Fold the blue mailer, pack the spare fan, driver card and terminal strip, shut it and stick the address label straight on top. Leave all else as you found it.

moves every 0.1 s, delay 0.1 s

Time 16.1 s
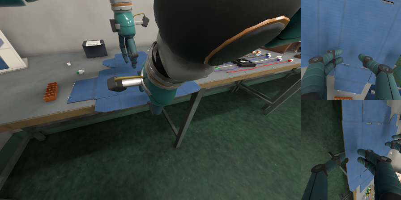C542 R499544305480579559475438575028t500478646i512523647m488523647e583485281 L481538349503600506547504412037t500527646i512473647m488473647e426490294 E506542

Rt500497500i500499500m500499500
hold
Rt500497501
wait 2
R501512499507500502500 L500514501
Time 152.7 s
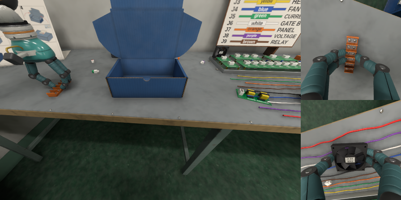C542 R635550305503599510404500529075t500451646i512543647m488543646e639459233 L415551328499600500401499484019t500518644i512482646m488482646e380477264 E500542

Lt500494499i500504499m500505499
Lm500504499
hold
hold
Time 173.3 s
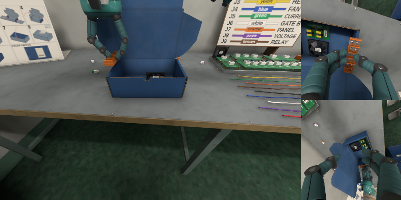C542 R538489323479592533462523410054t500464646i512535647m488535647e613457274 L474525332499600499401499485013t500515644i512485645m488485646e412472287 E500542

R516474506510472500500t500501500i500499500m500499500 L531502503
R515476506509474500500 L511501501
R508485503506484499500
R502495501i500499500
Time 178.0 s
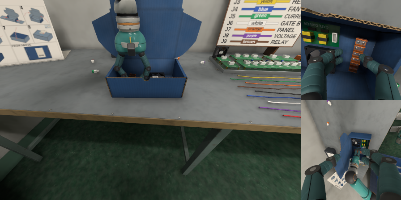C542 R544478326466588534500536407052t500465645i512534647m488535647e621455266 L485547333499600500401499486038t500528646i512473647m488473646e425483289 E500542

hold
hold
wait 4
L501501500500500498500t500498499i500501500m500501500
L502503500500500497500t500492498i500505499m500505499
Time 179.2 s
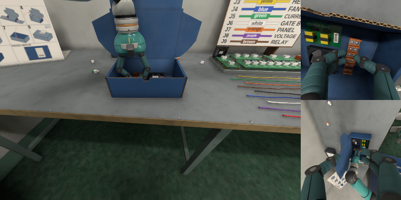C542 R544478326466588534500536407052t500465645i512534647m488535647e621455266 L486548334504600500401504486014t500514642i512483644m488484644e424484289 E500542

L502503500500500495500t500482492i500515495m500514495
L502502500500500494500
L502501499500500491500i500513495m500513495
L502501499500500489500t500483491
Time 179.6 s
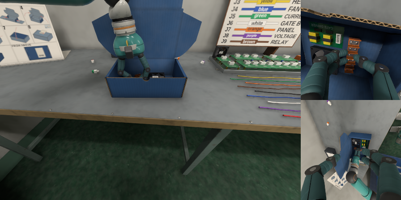C542 R544478326466588534500536407052t500465645i512534647m488535647e621455266 L487549333513599500402513486012t500514643i512485644m488485644e421486287 E500542

L502501500499500488500t500485493i500511497m500511497
L503499500499501487500t500490496i500506498m500506498
L503499500500500487500
L504500499500500487500
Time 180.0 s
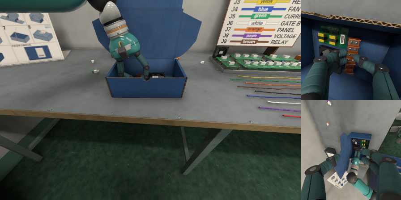C542 R544478326466588534500536407052t500465645i512534647m488535647e621455266 L489548333531595500406531487012t500515643i512485645m488486644e415490284 E500542

L504499500500500488500
L505499500500500490500
L503500500500500494500t500491496i500506498m500505498
L501500500i500505498
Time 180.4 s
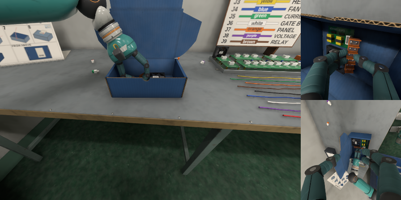C542 R544478326466588534500536407052t500465645i512534647m488535647e621455266 L491548333546589500412545486012t500515643i512485644m488486644e411494281 E500542

hold
Lt500492496
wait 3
Lt500493497i500504499m500504499
Lt500499500i500500501m500499501
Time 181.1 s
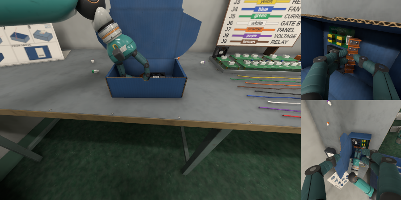C542 R544478326466588534500536407052t500465645i512534647m488535647e621455266 L491548333546589500412546486013t500515643i512485644m488486644e411494280 E500542

Lt500507502i500494502m500493502
Lt500509503i500493502m500492503
Lt500510503i500493502m500492502
Lt500508502i500496501m500496501
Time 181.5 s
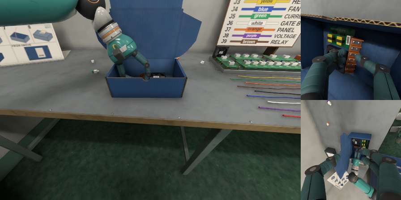C542 R544478326466588534500536407052t500465645i512534647m488535647e621455266 L491548333546589500412546486023t500520645i512480646m488480646e411494280 E500542

Lt500507501i500498500
hold
hold
hold
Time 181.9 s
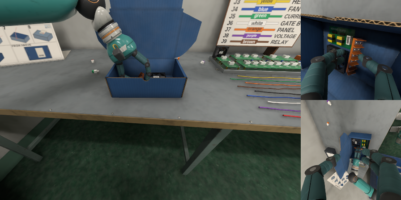C542 R544478326466588534500536407052t500465645i512534647m488535647e621455266 L491548333546589500412546486032t500527646i512477647m488477647e411494280 E500542

Lt500501500
Lt500501500
Lt500499500
hold
Lt500499500
Lt500499500
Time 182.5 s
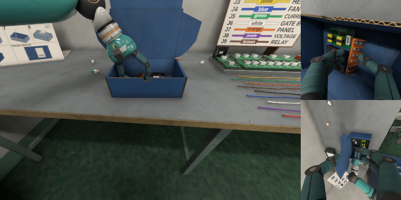C542 R544478326466588534500536407052t500465645i512534647m488535647e621455266 L491548333546589500412546486032t500526646i512477647m488477647e411494280 E500542

hold
Lt500499500
hold
L499499500500500502500i500499500m500499500
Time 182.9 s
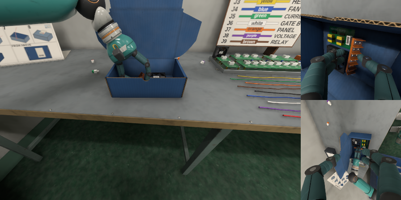C542 R544478326466588534500536407052t500465645i512534647m488535647e621455266 L491548333546589500412546486031t500525646i512477647m488477647e411494280 E500542

L497497499500500506500e503489506
L497496499500498510500t500502500i500498500m500498500
L496497499499494512500
L497500498498490513500t500503500i500498500m500498500
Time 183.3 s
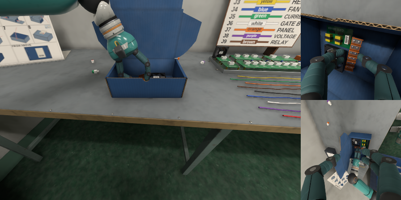C542 R544478326466588534500537407052t500465645i512534647m488535647e621455266 L490547333537593501408536484032t500525646i512476647m488476647e412491282 E500542

L497501499498487513500
L498502500498485513500t500502500i500497500m500497500
L498502500498484512500i500498500
L498502500498484511500t500502500i500497500m500497500
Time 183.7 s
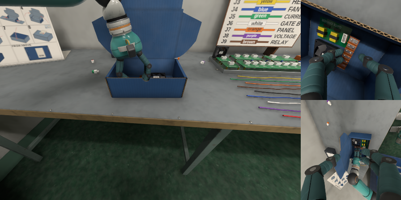C542 R544478326466588534500536407052t500465645i512534647m488535647e621455266 L488548333516599503409516462038t500528646i512473647m488473647e418487286 E500542

L497503500497483510500t500502500
L497504501496482509500t500503500i500497500m500497500
L496505501496482508500i500498500m500498500
L494506501497484506500m500498500
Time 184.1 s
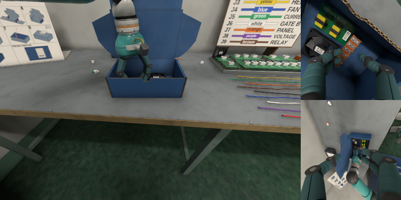C542 R544478326466588534500537407052t500465645i512534647m488535647e621455266 L487548333504600502419504442043t500530646i512471647m488471646e423486288 E500542

L494506502498487503500
L495502501499489501500t500501500i500499500
L495502500500490501500i500499500m500498501
L494502501500490501500
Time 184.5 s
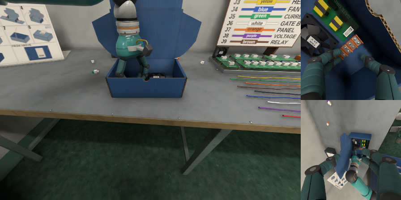C542 R544478326466588534500536407052t500465645i512534647m488535647e621455266 L485549333500600500431500427045t500531646i512469647m488469646e425486288 E500542

L494502501500490500500
L493502501500490500500
L493502501499490500500
L493501501499490500500
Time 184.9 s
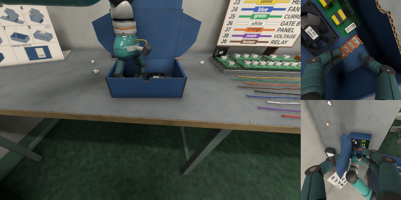C542 R544478326466588534500536407052t500465645i512534647m488535647e621455266 L482549333500600500443500418046t500532646i512469646m488468647e424487288 E500542

L493502501500490500500
L494502501500490500500
L494502500499490500500e496498500
L494501500499492500500m500500499
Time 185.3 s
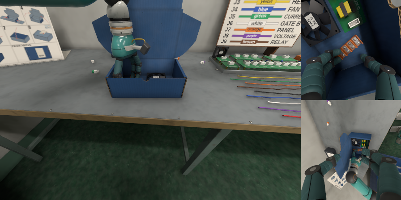C542 R544478326466588534500536407052t500465645i512534647m488535647e621455266 L480549334500600500456500410046t500532646i512469646m488468647e422487287 E500542

Lm500501500
hold
hold
Li500501500
L500502500
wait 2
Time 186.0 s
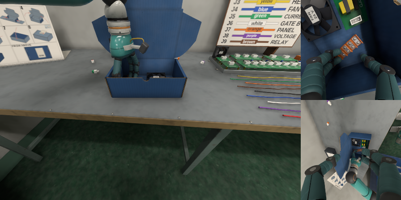C542 R544478326466588534500536407052t500465645i512534647m488535647e621455266 L479549334500600500461500408046t500532646i512469646m488469647e421486287 E500542

L500497500
L500492500m500499500
L500488500m500499500
L500488500
L500493500
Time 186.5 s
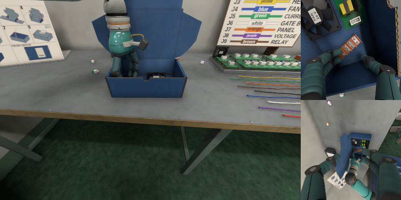C542 R544478326466588534500536407052t500465645i512534647m488535647e621455266 L479546334500600499460499408046t500532646i512469646m488469647e420485287 E500542

hold
hold
hold
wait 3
L501486499500511500500t500499500m500501500
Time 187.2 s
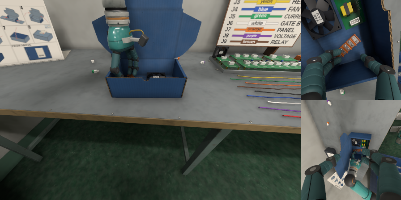C542 R544478326466588534500536407052t500465645i512534647m488535647e621455266 L479544334500600499460499408046t500532646i512469646m488469647e420484288 E500542

L502472497500522500500
L502467497500527500500t500496499i500503500m500503500
L500471496501528501500t500498500i500502500m500502500
L498474494505528500500t500496499i500503499m500503499
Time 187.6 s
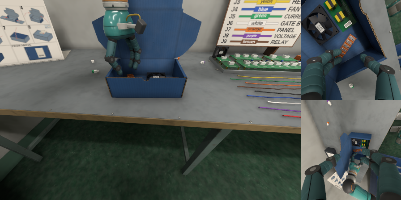C542 R544478326466588534500537407052t500465645i512534647m488535647e621455266 L479535333500600500438500422044t500531646i512470646m488470647e419479289 E500542

L495477492509528498500t500501500i500500501m500501500
L492480491511528497500t500501500i500501500
R497499501t500503500i500497500m500497500 L491482490512528497500t500500501i500499500
R482496509498500500500t500505499i500496499m500496499 L490483490512528497500i500501500m500501500
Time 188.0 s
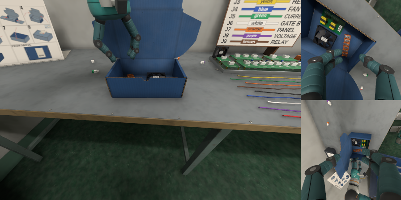C542 R544478326466588534500536407052t500465645i512534647m488535647e621455266 L478524330504599511411509455041t500529645i512471647m488472646e411474287 E500542

R466493518495500500500t500503500i500496500m500497500 L490483491512529497500t500499500
R457491522494500500500i500499500m500499500e458492537 L489483492512529497500i500501500e468490483
R456491522494500500500t500508499i500494499m500494500 L488483493512529497500
R460492520496500500500t500503500i500497500m500497500 L486483497512529498500
